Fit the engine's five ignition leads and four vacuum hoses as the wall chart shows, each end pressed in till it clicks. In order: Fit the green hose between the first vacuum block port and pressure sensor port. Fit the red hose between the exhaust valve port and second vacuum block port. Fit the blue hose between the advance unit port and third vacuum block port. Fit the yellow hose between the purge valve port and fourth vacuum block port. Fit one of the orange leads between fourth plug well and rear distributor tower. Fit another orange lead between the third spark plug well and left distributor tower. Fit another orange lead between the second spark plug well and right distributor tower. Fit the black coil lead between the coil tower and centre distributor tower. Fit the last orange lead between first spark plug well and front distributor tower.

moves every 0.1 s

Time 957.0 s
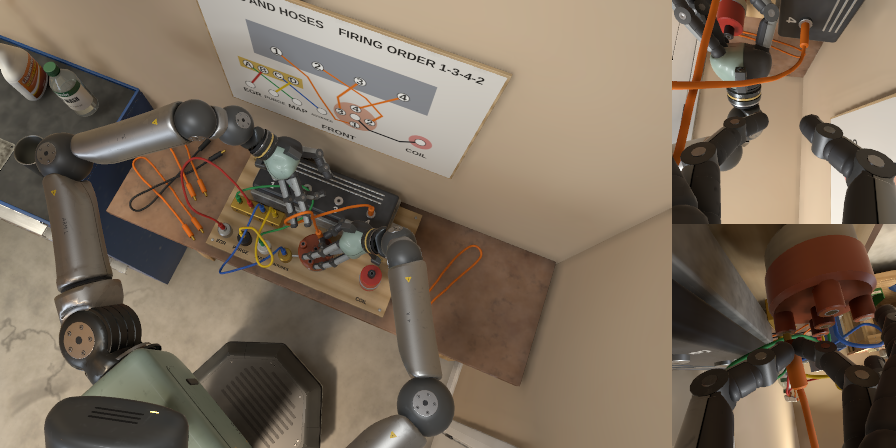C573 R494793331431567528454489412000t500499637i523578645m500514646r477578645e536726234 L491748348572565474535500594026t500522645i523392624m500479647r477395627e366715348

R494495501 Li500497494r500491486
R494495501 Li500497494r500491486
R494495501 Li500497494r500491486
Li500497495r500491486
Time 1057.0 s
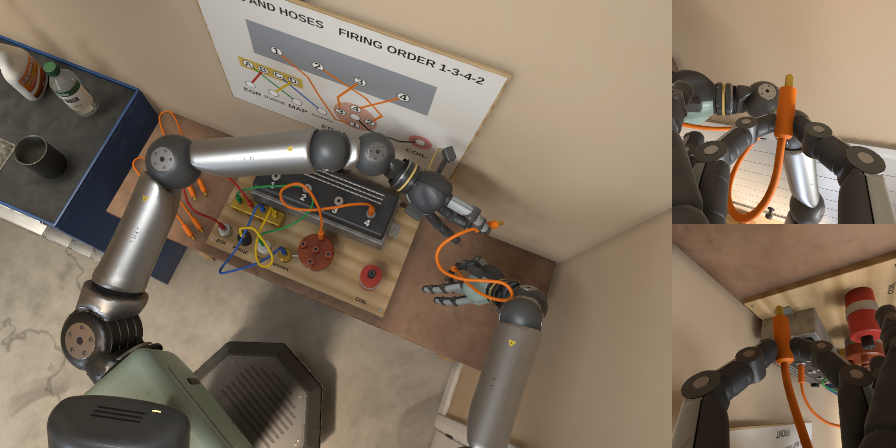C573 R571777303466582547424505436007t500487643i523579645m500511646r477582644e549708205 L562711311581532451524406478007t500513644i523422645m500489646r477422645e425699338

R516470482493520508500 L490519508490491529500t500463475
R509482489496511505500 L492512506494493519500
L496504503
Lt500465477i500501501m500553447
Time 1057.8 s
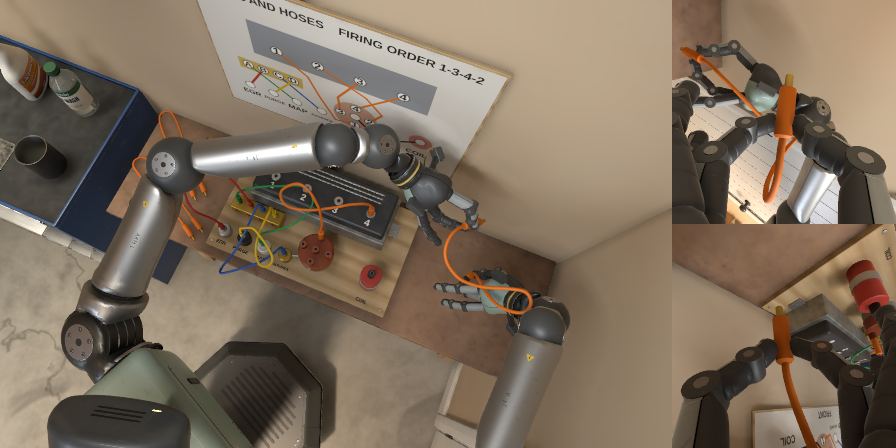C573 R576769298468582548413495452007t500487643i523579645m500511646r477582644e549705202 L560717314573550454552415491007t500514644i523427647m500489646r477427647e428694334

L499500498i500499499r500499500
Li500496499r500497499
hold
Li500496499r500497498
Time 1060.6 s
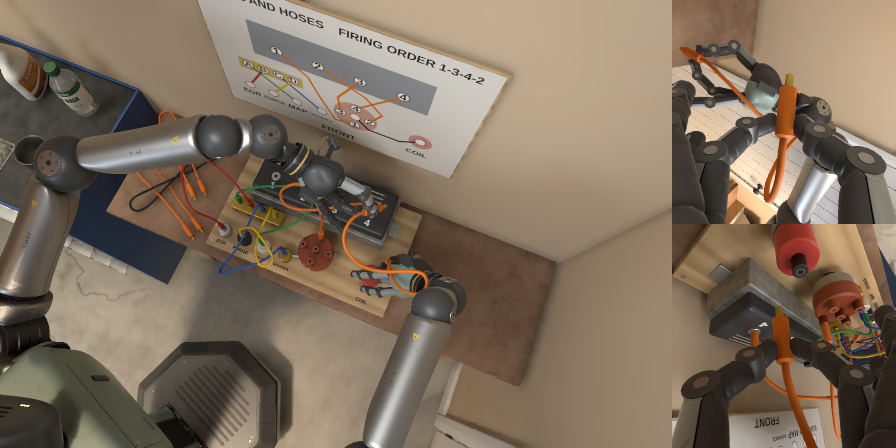C573 R530769307466582546415494448007t500487643i523577645m500511646r477582644e507705209 L512718321575550458553415494008t500514644i523423646m500489646r477424645e380694336

R493468508500502500500 L470505521493496506500
R489457514500503499500 L456507531489493509500
R484454520499504499500 L448509537486491512500
R478459529499505499500 L445510539484489514500t500478490i500499499m500538474r500499500
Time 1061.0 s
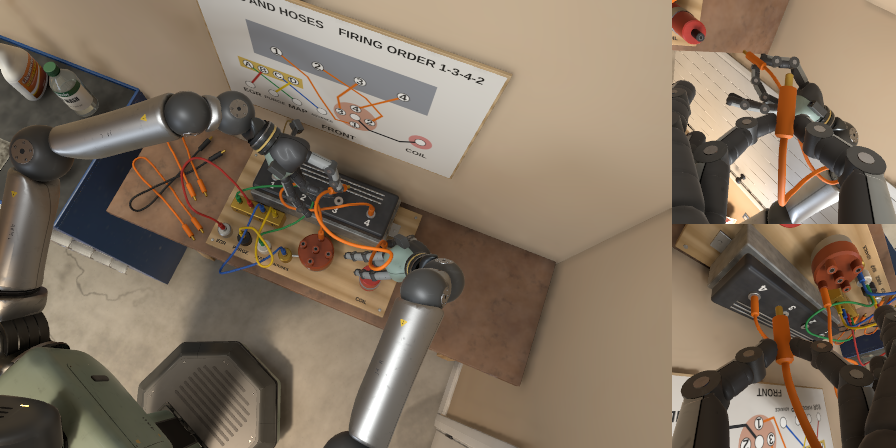C573 R525750314469582548412495452007t500487643i523577645m500511646r477582644e503697214 L493721335573554458564425515008t500515644i523423646m500489646r477424645e367696342

R473469539499506500500 L444512539482488516500t500474486m500542468
R469483546499506500500 L446515537481486518500t500470483m500546462
R468494549500506500500 L451517536481485519500t500466479m500549455
R468504549500506500500 L456518533482485519500t500463476m500551449
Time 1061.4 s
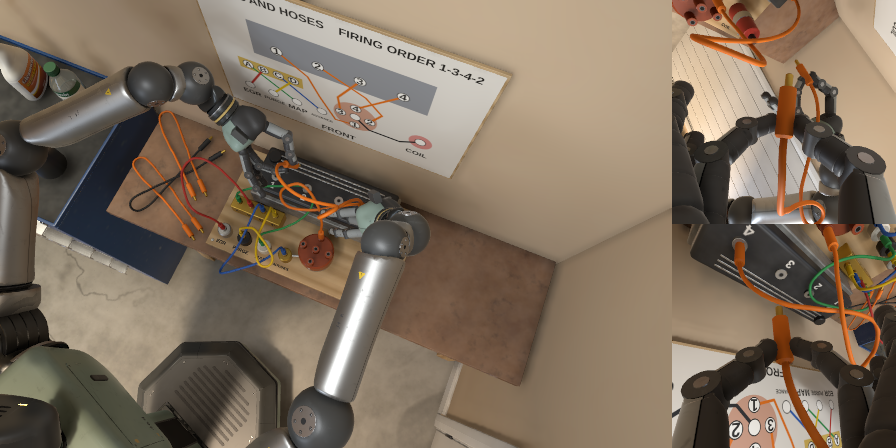C573 R512744335473583549409494460007t500487643i523577645m500511646r477582644e492694230 L471729352567560457574452548007t500514644i523422645m500489646r477422645e353698345

R469513546500506499500 L460519530482484519500t500462474m500552446
R473527538500506499500 L462519530483484518500
R479539529501506500500 L464518531485485517500
R487546518501504500500 L466516529487486515500
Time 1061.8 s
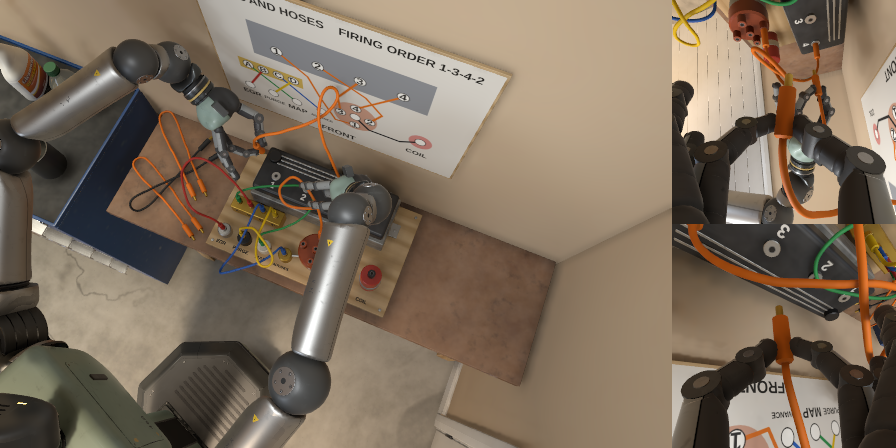C573 R502758352478583551405494468007t500487643i523577645m500511646r477582644e483702244 L454737366561566456567487573006t500513644i523422645m500489646r477422645e350698346

R493547509501503500500 L467514526489488513500
R496541502 L469511523493491510500t500465477i500501500m500552449
R498532499 L474508518495494507500
R499517497 L485504508498497504500r500501500
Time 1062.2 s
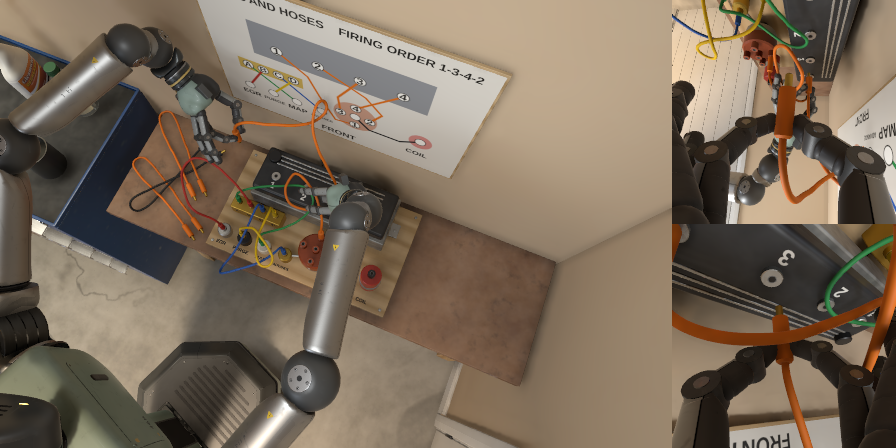C573 R501775354479583551405495470007t500487643i523578645m500511646r477582644e487712244 L442742376558569456558504581007t500513644i523423645m500489646r477422645e351696345

R499505497 L495501501t500469482i500503502m500548458r500504502
R500500497 Lt500474486i500506502m500543466r500507503
Lt500480490i500506503m500537474
Lt500484493i500502501m500533479r500502501
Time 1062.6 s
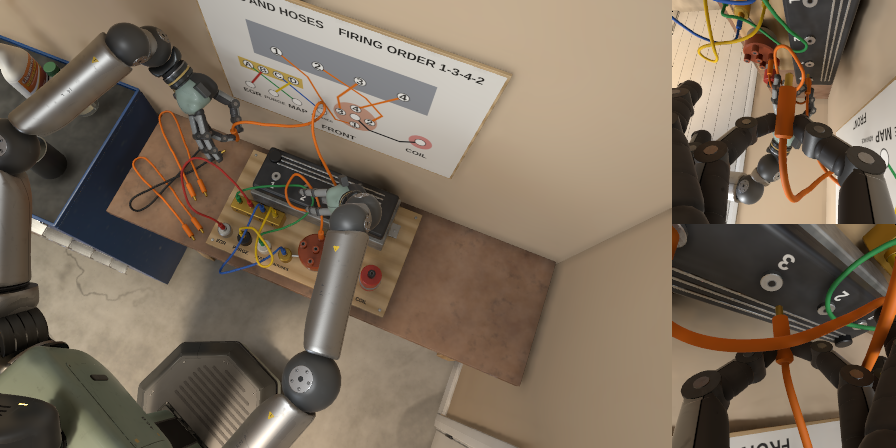C573 R501775354479583551405495470007t500487643i523578645m500511646r477582644e487713244 L442742377557569456558503581007t500514644i523428647m500489646r477428648e351696345

Lt500483493i500498499r500498499
L500500497i500496498m500532480r500496498
R500500496 L501500496
Lt500481492i500497499r500496498
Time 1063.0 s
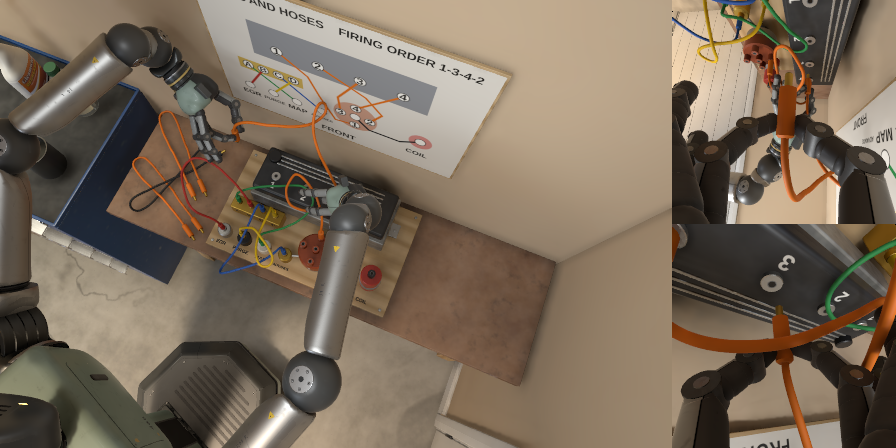C573 R501775353479583551405495470007t500487643i523578645m500511646r477582644e487713244 L442742376557569456558503581008t500515645i523425646m500490646r477425646e351696345

hold
hold
hold
R501505498501500500500
R502510499501500501500
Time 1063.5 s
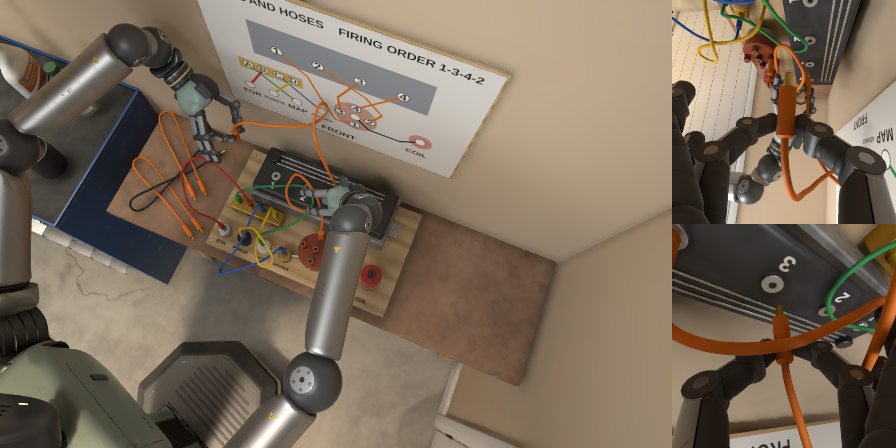C573 R501776353479583552405495470007t500487643i523578645m500511646r477582644e488713244 L442742376557569456558503581008t500515645i523423645m500490646r477423645e351696345

R502513498501500501500
R501512498 L500499498
R501507498
R500502498
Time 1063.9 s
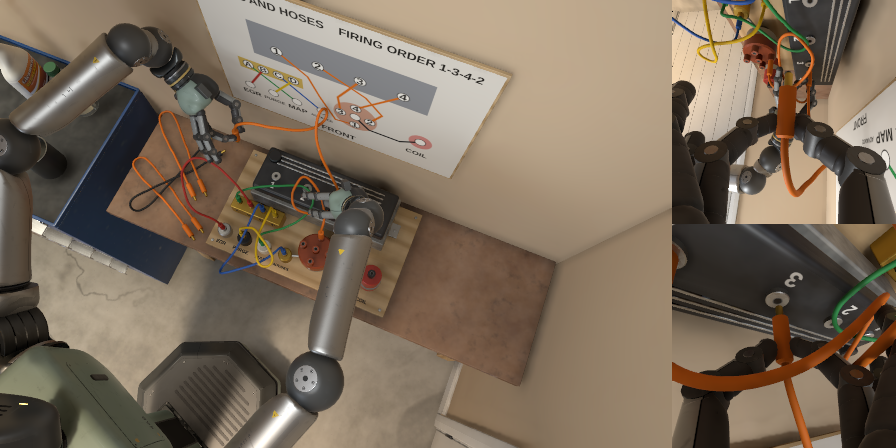C573 R502781354478583552405494470007t500487643i523578645m500511646r477582644e488716244 L442742376557569456558503581008t500515645i523423645m500490646r477423645e351696345

hold
hold
R500501497
R500503496501500500500
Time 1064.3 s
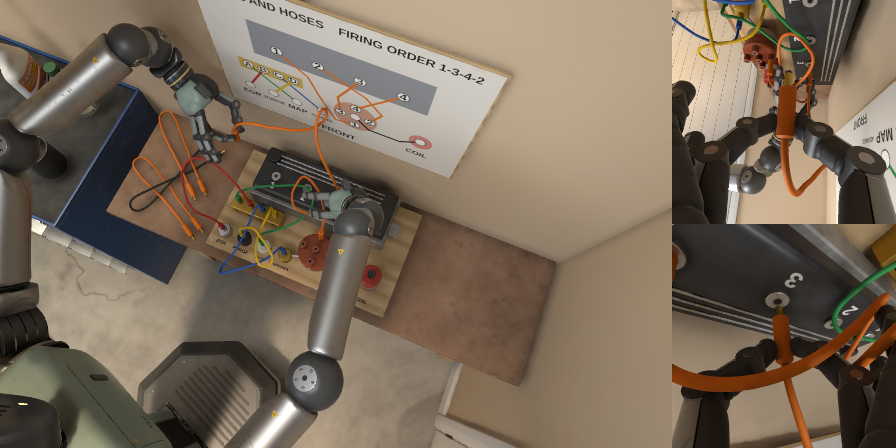C573 R502781354478583552405494470007t500487643i523578645m500511646r477582644e488716244 L442742376557569456558503581008t500515645i523423645m500490646r477423645e351696345

R499505496
R499506497
R499506498
R499506498
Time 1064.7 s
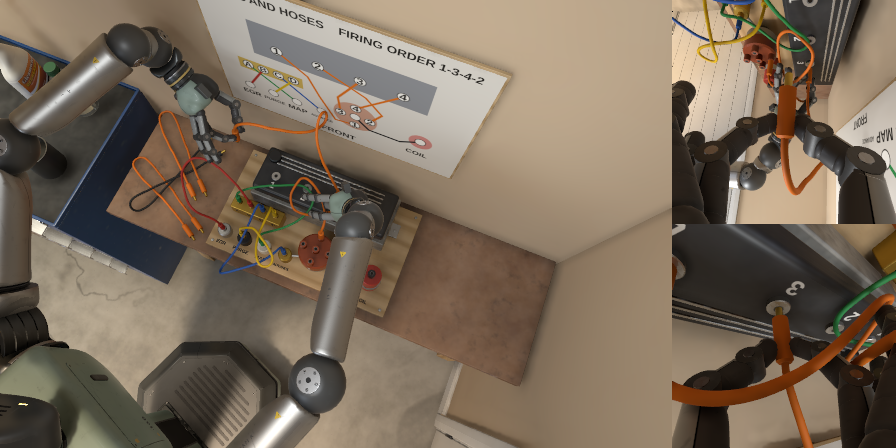C573 R502783353478582553405494470007t500487643i523578645m500511646r477582644e489718243 L442742376557569456558503581008t500515645i523423645m500490646r477423645e351696345

R499505497
R499504497
hold
hold
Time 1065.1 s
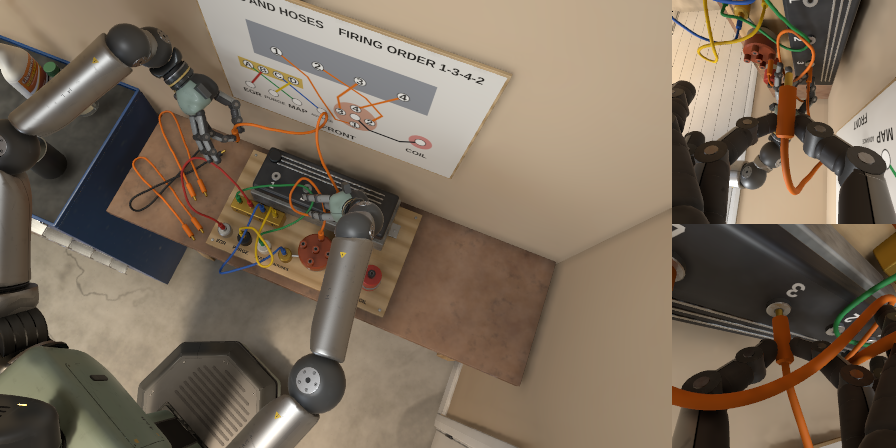C573 R502784353478582553405494470006t500487643i523578645m500511646r477582644e489718243 L442742376557569456558503581008t500515645i523423645m500490646r477423645e351696345

R499504498
hold
R499505499
R500510499
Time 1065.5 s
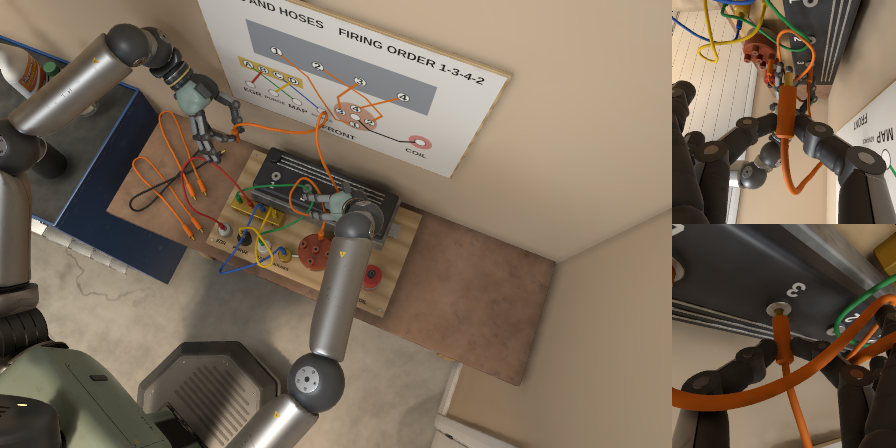C573 R502784354478582553405494470006t500487643i523578645m500511646r477582644e489718244 L442742376557569456558503581008t500515645i523423645m500490646r477423645e351696345

R500515498
R500517497
R500520496
R500519496
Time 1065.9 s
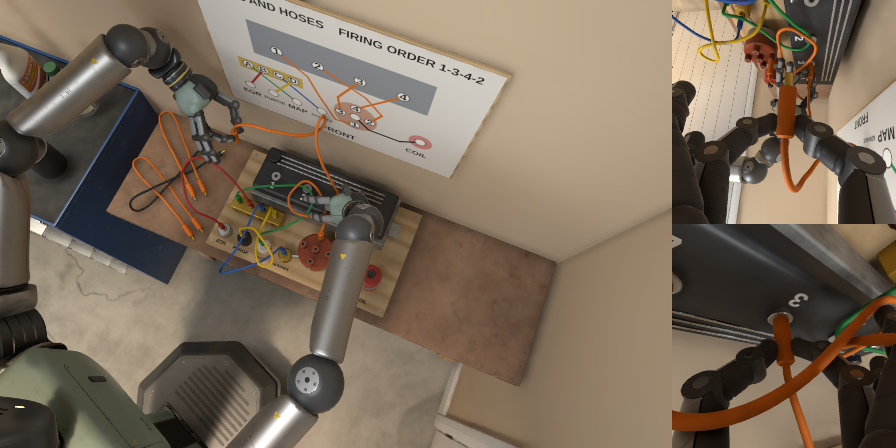C573 R502787353478582554405495470006t500487643i523578645m500511646r477582644e489720244 L442742376557569456558503581008t500515645i523423645m500490646r477423645e351696345

hold
hold
hold
R499509498 Lt500480491i500499500m500531481
R499504499
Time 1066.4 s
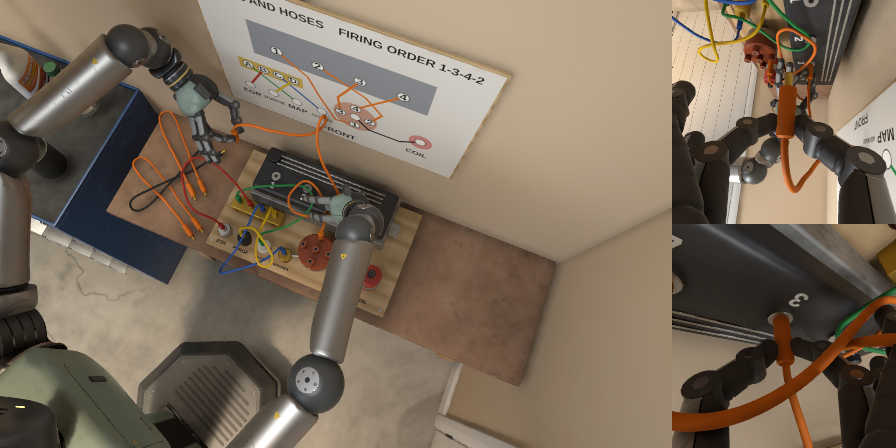C573 R502786353478582553405494470006t500487643i523578645m500511646r477582644e489720244 L442742376557569456558503581008t500515645i523423645m500490646r477423645e352696345

R499503499
hold
R499503498
hold
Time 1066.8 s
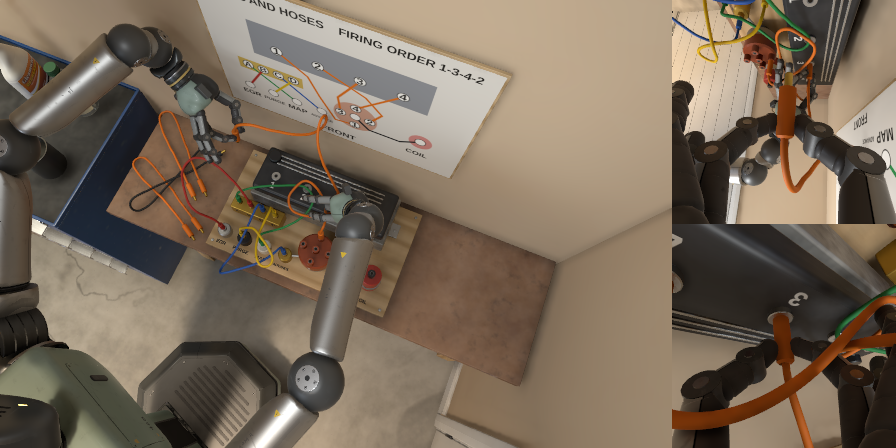C573 R502786353478582553405494470006t500487643i523578645m500511646r477582644e489720244 L442742376557569456558503581008t500515645i523422645m500490646r477423645e351696345

Rt500536475m500447450
Rt500527484i500506497m500456467r500505497
Rt500508497i500514492m500483491r500514491
Rt500492502i500519489m500507500r500515490
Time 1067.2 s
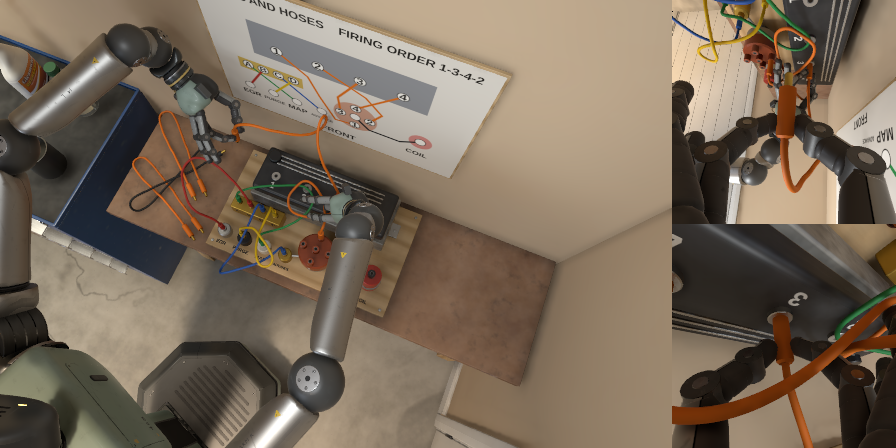C573 R502786353478582553405494470008t500486643i523586641m500512646r477590639e489720244 L442742376557569456558503581008t500515645i523422645m500490646r477423645e351696345

Rt500490502i500517489m500510500r500512492
Rt500489502i500515489m500511501r500509493
Ri500513488r500507494
Rt500497501i500510490m500503501r500504496
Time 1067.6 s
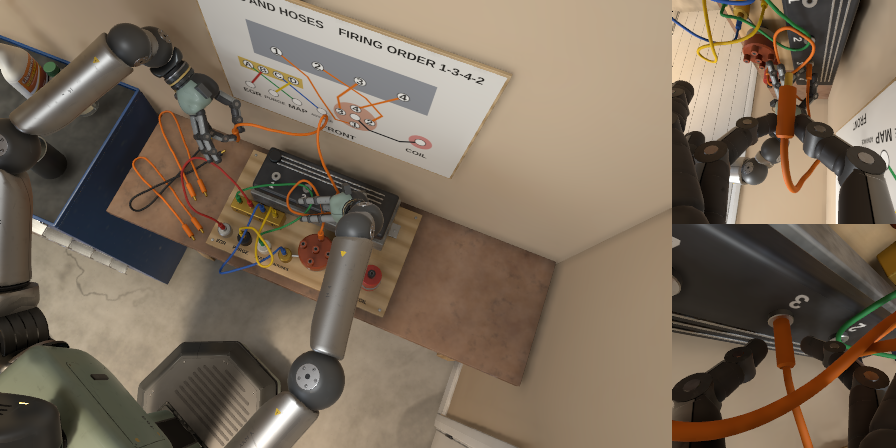C573 R502787354478582552405494470028t500476645i523605627m500522647r477601631e489720244 L442742376557569456558503581008t500515645i523422645m500490646r477423645e351696345

R500497496i500506494
R503486489t500502499i500501499m500498499
R507473483t500508498i500497503m500489497r500500499
R509457481t500512496i500493507m500483494r500498502
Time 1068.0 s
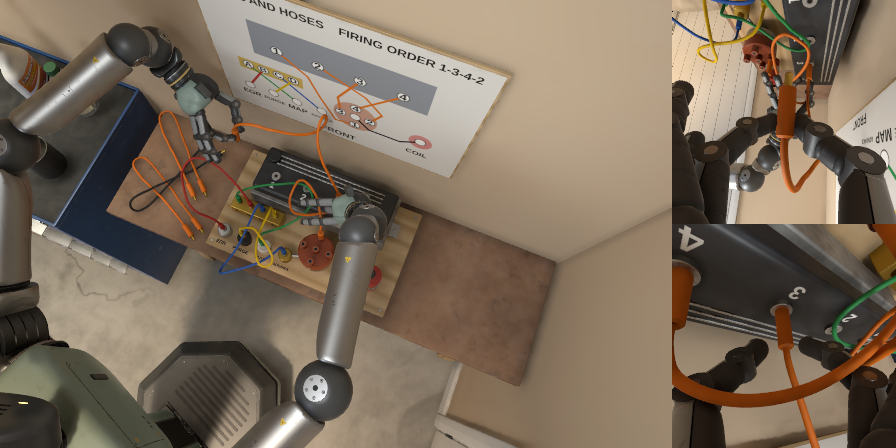C573 R504780349478582552405494470020t500479644i523605627m500517645r477598633e492717240 L442742376557569456558503581008t500515645i523422645m500490646r477423645e351696345

R509447482t500510497r500495504
R507444478501500500500t500496501i500499501m500507502r500503498
R506449470502500501500r500504496
R508461456504500502500r500506495
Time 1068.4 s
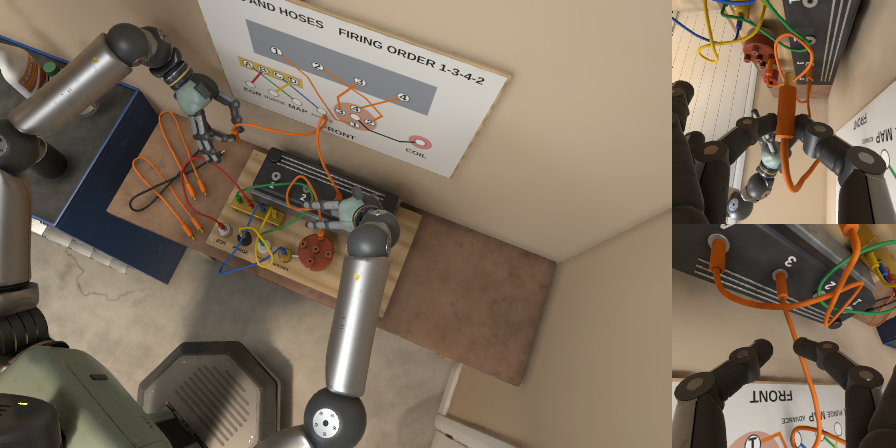C573 R507757339478581555405495470020t500480644i523602630m500518646r477598633e497705230 L442742377557569456558503581008t500515645i523422645m500490646r477423645e351696345

R509471444506500502500r500505495e533494435 L502496496500499500500
R509482437507500503500 L506484490500496501500
R506487435508500503500r500502498 L509471483500493502500
R505492435508500503500 L515465473501489502500
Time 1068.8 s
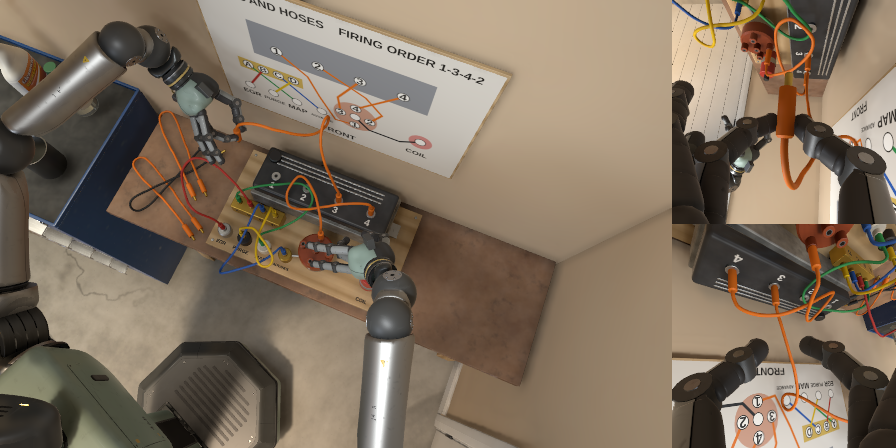C573 R511750313476573564405495470025t500478645i523602630m500521646r477602629e511706198 L445734372559571460552505585008t500515645i523422645m500490646r477423645e349695344

R505493436508500503500 L522465464501485502500e485498500
R504495440507500503500 L528474456501482503500e488502501
R504496445506499503500 L533484450501480502500e496504502
R505497454504499502500 L535495448501478501500e504504502
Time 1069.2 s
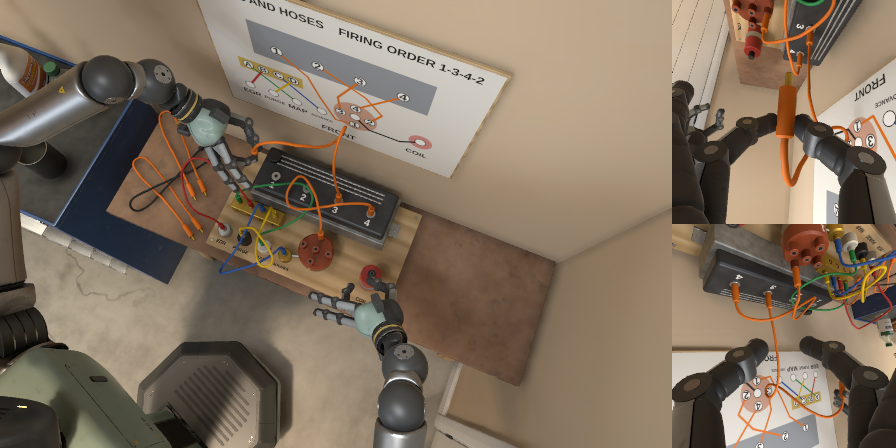C573 R513747288474566571405495470025t500478645i523602630m500521646r477603629e513714168 L458725353564574479527504596008t500515645i523422645m500490646r477423645e343695345

R504498464502500502500 L535503449500478500500t500476488m500536476e512501500
R501498480501500501500 L533516451500477499500t500472485m500541471
L529529456500477498500t500468481m500545464
L522541466500478498500t500465478m500548458
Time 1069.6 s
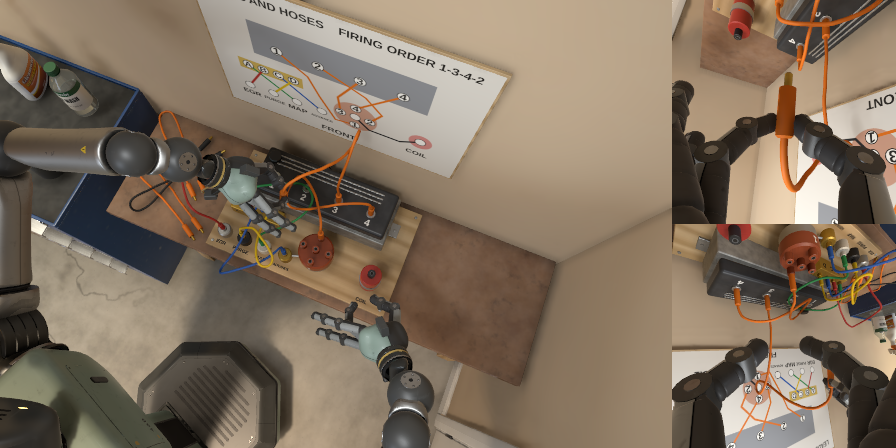C573 R514747281473564572405494470025t500478645i523602630m500521646r477603629e511716158 L472734333568574503493503600007t500514644i523422645m500489646r477423645e350696345

L516552475500478497500t500463474m500551451
L510558482500480496500t500462473m500552448e526516502
R498499499 L506560486500482496500e527518501
L504556490500486496500t500463474e526521501
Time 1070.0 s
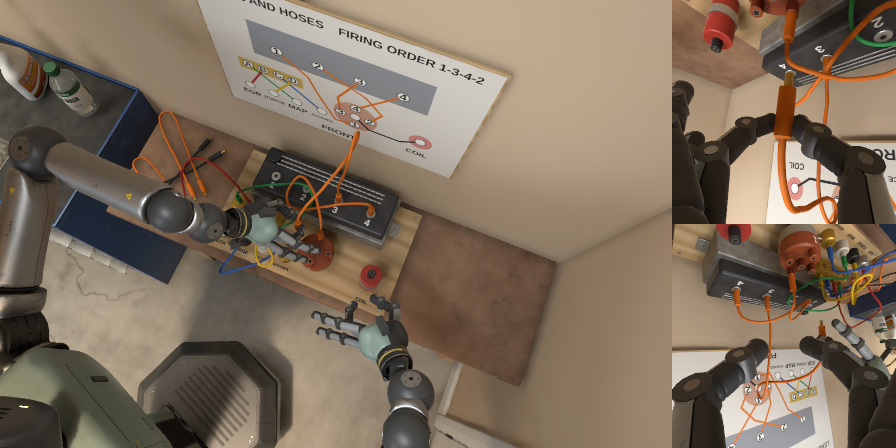C573 R514747281473564572405494470025t500478645i523602630m500521646r477603629e511716158 L477759326567571522465504594006t500513643i523422645m500489646r477423645e362702345

L503551493501490497500e523523501
L500544496501494498500e515523502
L499535499t500466477i500501500m500552451e507521503
L498519500t500469481m500549458r500501501e502512502
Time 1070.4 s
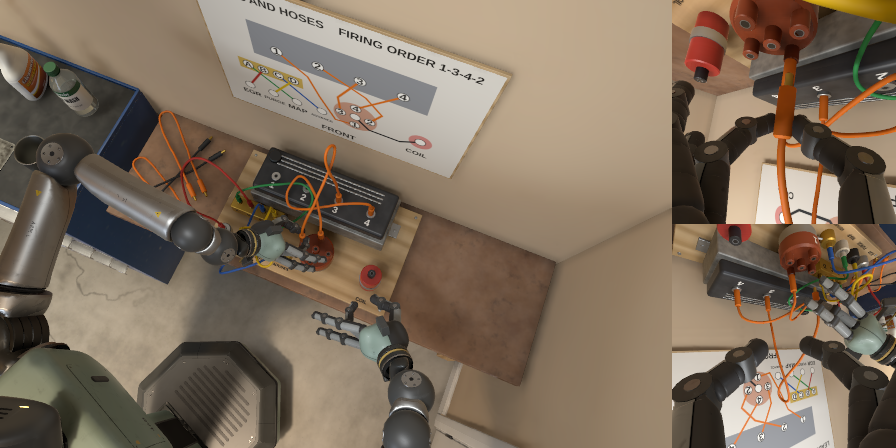C573 R514747281473564572405494470025t500478645i523602630m500521646r477603629e511716158 L478777325567569528458504591006t500513643i523423646m500489646r477423645e369711346

Lt500473485i500503501m500544466r500504502
Lt500478489i500505502m500538474r500506502
Lt500484493i500504501m500532481r500504501
Li500501500r500499500
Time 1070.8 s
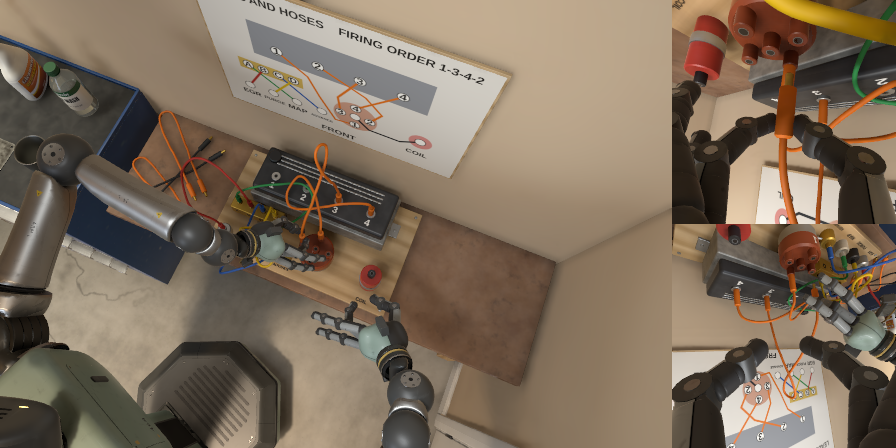C573 R514747281473564572405494470025t500478645i523602630m500521646r477603629e511716158 L478777325567569528458504591007t500514644i523427647m500489646r477428647e369712346

Lt500482492i500498499m500531481r500496499
R498499501 L498499501
R498499502 L498498502i500497499r500498499
L498498502
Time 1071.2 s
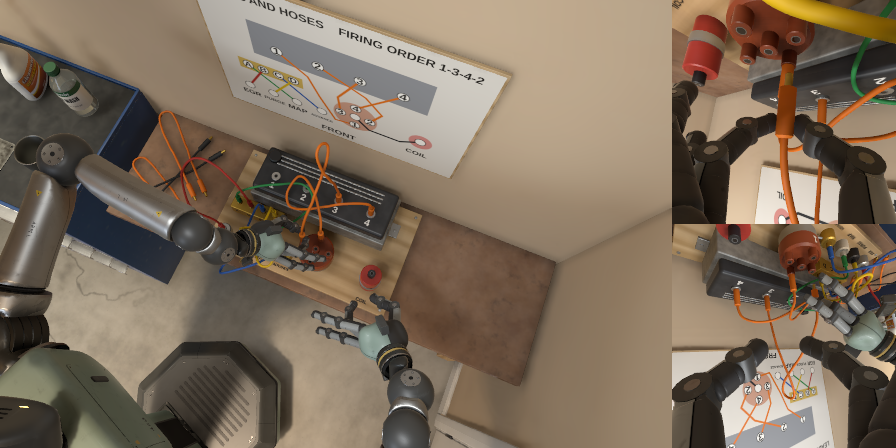C573 R514747281473564572405494470025t500478645i523602630m500521646r477603629e511716158 L478777326567569527459504591008t500515644i523425646m500489646r477424646e368712346

hold
R498499500
hold
L498501499
L497507499502500499500
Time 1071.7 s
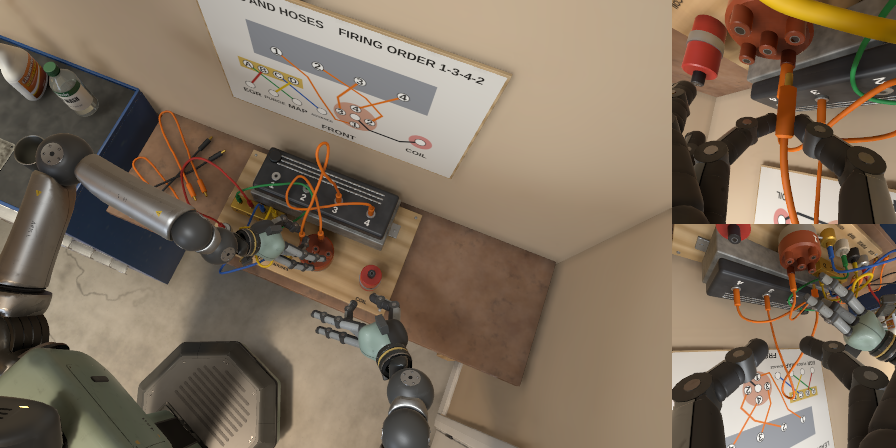C573 R514747282473564572405494470025t500478645i523602630m500521646r477603629e511716159 L478778326567569528459504591008t500515644i523424646m500489646r477423645e368712346

L496513499503500498500
L497515499503500498500
L497514500
L498507500
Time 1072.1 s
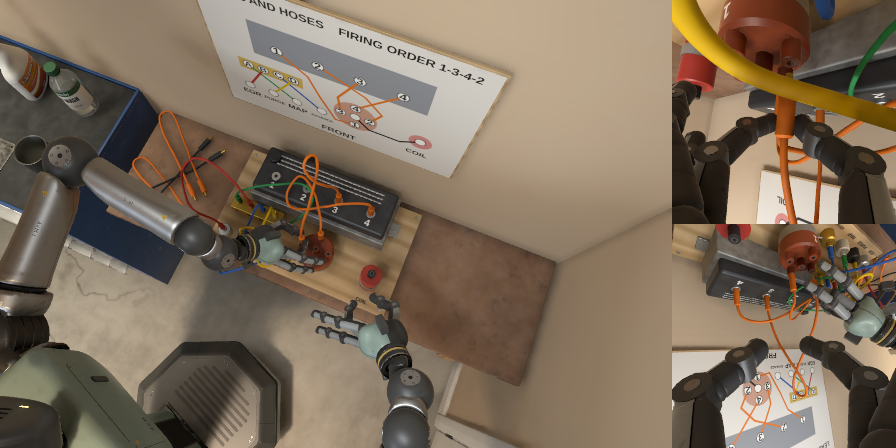C573 R514747282473564572405494470025t500478645i523602630m500521646r477603629e511716159 L477784326568566530459502591008t500515644i523424646m500489646r477423645e368716347

hold
hold
hold
hold
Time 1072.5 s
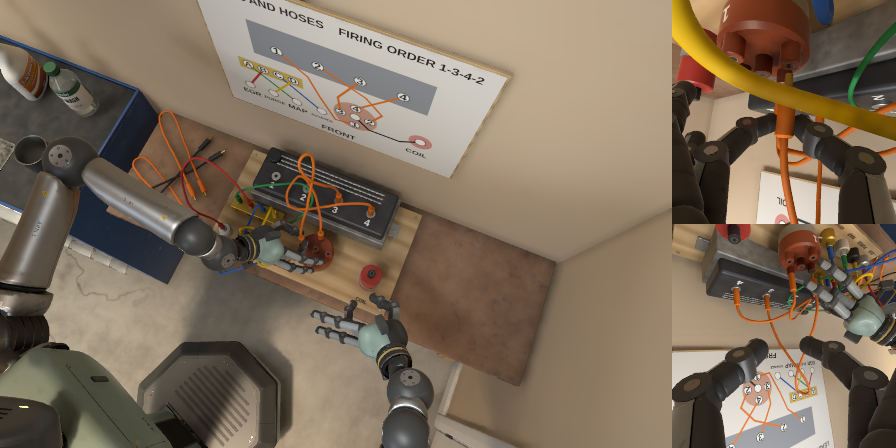C573 R514747282473564572405494470025t500478645i523602630m500521646r477603629e511716159 L477784326569566530459502591008t500515644i523424646m500489646r477423645e368717347

L501501501499500495500
L502501503498500490500
L500501503498500492500t500479490i500498499m500533479r500499500
Lt500481491m500531482
